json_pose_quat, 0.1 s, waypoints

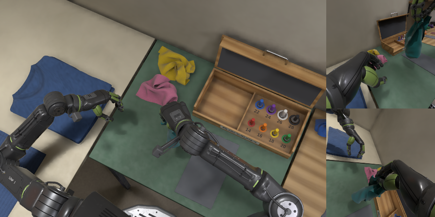R 437 44 1143, 11 13 -98, 60 78 17, 0, tips 17 47 122, 27 57 126, 5 55 126, -13 49 122, -28 50 109. L 411 250 1020, -2 -55 -84, -95 28 -16, 32, tips 15 -23 125, 21 -71 125, 4 -71 126, -13 -72 122, -27 -74 109. Base. Camera 84 -174 2371, 29 19 -94, 45 -89 -4
{"right": {"position": [0.437, 0.044, 1.143], "rotation": [0.030, 0.318, 0.944, 0.081], "gripper": 0.000, "thumb": [0.017, 0.047, 0.122], "index": [0.027, 0.057, 0.126], "middle": [0.005, 0.055, 0.126], "ring": [-0.013, 0.049, 0.122], "little": [-0.028, 0.050, 0.109]}, "left": {"position": [0.411, 0.250, 1.020], "rotation": [0.174, 0.556, -0.780, 0.227], "gripper": 0.032, "thumb": [0.015, -0.023, 0.125], "index": [0.021, -0.071, 0.125], "middle": [0.004, -0.071, 0.126], "ring": [-0.013, -0.072, 0.122], "little": [-0.027, -0.074, 0.109]}, "base": [0.000, 0.000, 0.000]}

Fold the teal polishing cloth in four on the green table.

{"right": {"position": [0.437, 0.044, 1.144], "rotation": [0.030, 0.315, 0.945, 0.081], "thumb": [0.020, 0.074, 0.107], "index": [0.019, 0.036, 0.116], "middle": [0.005, 0.044, 0.120], "little": [-0.027, 0.051, 0.109]}, "left": {"position": [0.411, 0.251, 1.020], "rotation": [0.173, 0.555, -0.782, 0.225], "ring": [-0.013, -0.071, 0.122]}}
